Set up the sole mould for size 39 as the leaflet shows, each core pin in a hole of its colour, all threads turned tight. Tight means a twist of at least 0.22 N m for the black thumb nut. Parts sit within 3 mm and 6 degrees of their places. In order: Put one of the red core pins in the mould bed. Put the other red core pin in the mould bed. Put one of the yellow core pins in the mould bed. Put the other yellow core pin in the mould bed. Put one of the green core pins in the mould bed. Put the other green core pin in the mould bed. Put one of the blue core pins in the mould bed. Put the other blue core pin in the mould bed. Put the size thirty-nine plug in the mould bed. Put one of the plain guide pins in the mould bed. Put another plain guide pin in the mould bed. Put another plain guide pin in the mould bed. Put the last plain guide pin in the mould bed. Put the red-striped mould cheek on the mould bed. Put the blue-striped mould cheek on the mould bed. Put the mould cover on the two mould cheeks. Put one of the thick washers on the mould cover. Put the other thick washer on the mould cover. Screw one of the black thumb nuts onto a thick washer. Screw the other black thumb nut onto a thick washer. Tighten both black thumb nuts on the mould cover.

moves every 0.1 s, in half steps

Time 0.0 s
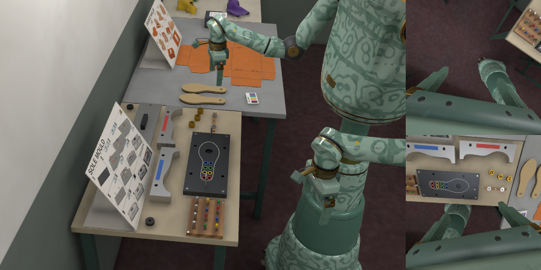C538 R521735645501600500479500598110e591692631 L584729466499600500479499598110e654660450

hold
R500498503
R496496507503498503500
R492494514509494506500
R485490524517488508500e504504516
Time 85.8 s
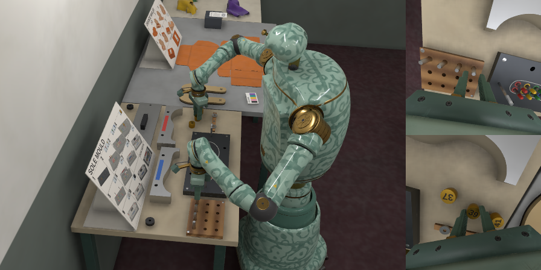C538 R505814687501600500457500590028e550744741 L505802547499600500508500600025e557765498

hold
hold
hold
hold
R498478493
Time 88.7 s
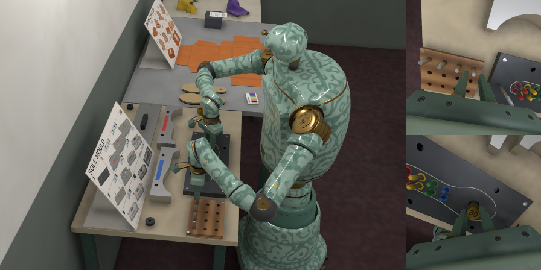C538 R518805622501600499441501581028e514755694 L505802547499600500508500600025e557765498

R501498501
hold
R500500500
R500508500
R500516500
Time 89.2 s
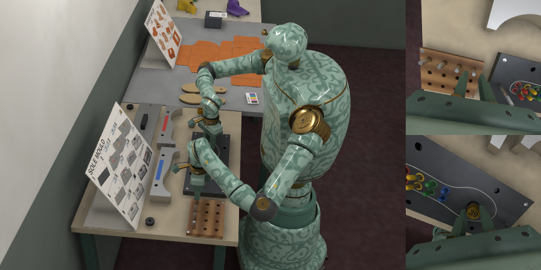C538 R518806622501600499441501581028e514756694 L505802547499600500508500600025e557765498

R500516500500500503500
R503510500
R503504500
R500504500
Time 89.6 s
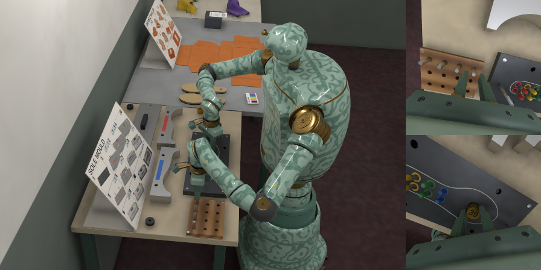C538 R518809622500600499441500581028e515758694 L505802547499600500508500600025e557765498

hold
hold
hold
R501504501
R501510501
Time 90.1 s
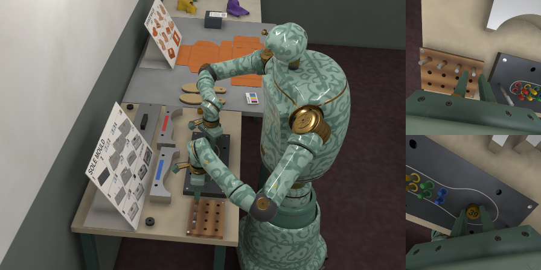C538 R518809622500600499441500580028e515759694 L505802547499600500508500600025e557765498

R501512501
R501510501
R501506501
hold
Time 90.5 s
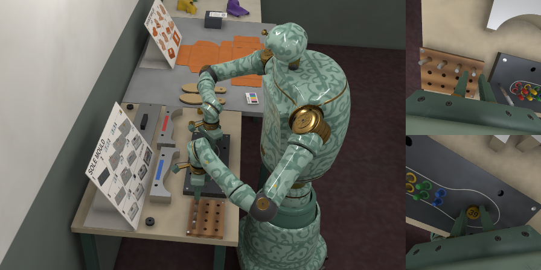C538 R518812622500600499441501581028e516760694 L505802547499600500508500600025e557765498

hold
R501502501501500499515 L501504501
L501508501
R501502501500500500500 L500516500
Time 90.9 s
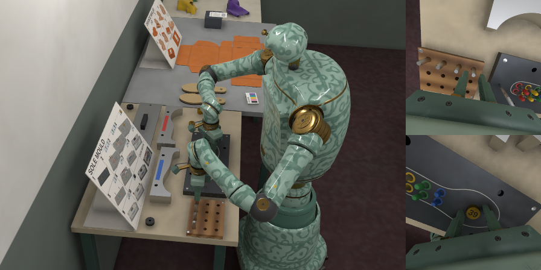C538 R518812622501600500441501580043e516760694 L505804547499600500508500600025e558766498

R499496501 L500524500
R499480507 L500520500
R496464516500500500507 L500512500
R488458541
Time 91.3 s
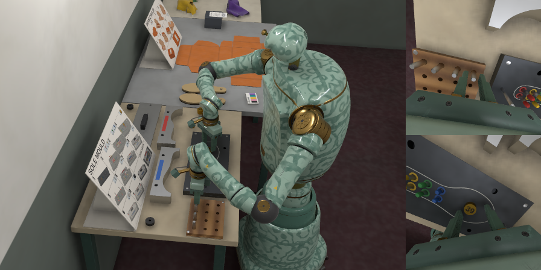C538 R517807625500600499441501580050e515757696 L505808547499600500508500600025e559769499

R478458568e516470566 L501500501500500500476
R474462584e529472579
R471464592e538470582
R471464595
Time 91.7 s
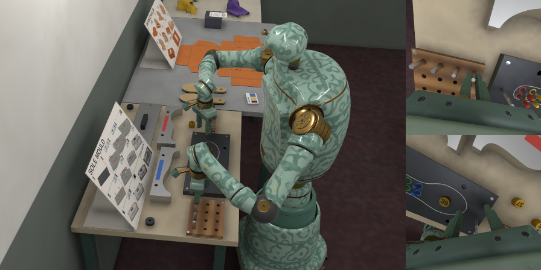C538 R510798644500600499441501580050e521750713 L505808547499600500508500600011e559769500

R471466595
R471466592
R470466594
R470466594
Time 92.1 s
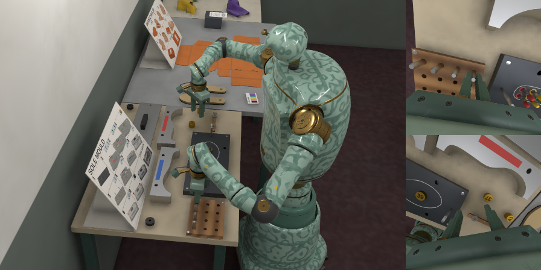C538 R503791665500600499441501580050e532742729 L505808547499600500508500600011e559769500

R470466594
R471464592
R471464592 L500496500
R470466594 L500480500
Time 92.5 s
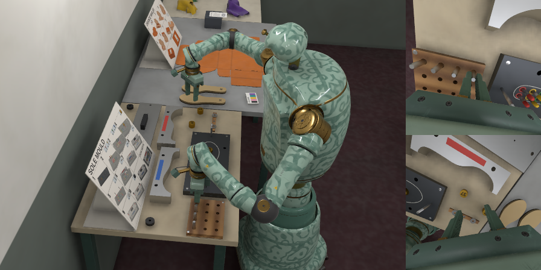C538 R496783685500600499441501580050e543736738 L505807547499600500508500600011e559769500

R470468591 L500464506
R474470581 L500464528
R480478567 L501474554e464490523
R486494545 L500486578e454500542
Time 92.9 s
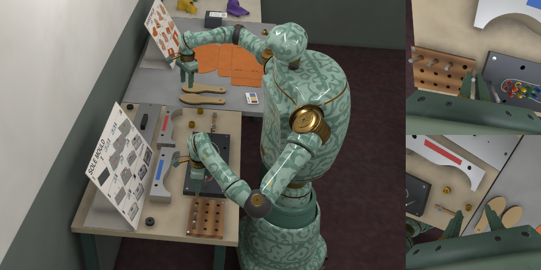C538 R490777702500600499441501580050e549732742 L505801555499600500508500600011e553764501

R493506524 L498492593e448500556
R499506510 L498494602e446498564
R500502503 L498494605e449498570
L498494602e453498574
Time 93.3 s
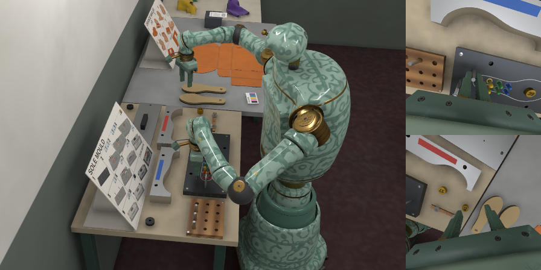C538 R490779704500600499441501580050e550732743 L504800578499600500508500600011e541764515

L498494602e459496580
L500496603e464496582
L500494603e469496587
L498496602e474496589
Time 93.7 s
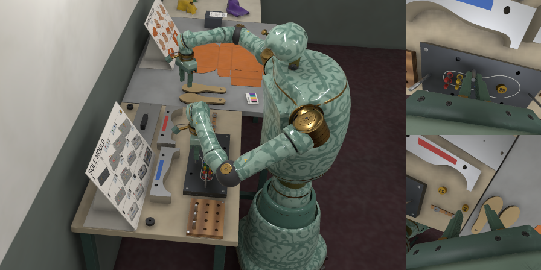C538 R490779704500600500441500580050e550732743 L503799601499600499508501600011e532763533

L497494603e481494591
L500494603e488494595
L500496600e496494593
L498498588e502494583
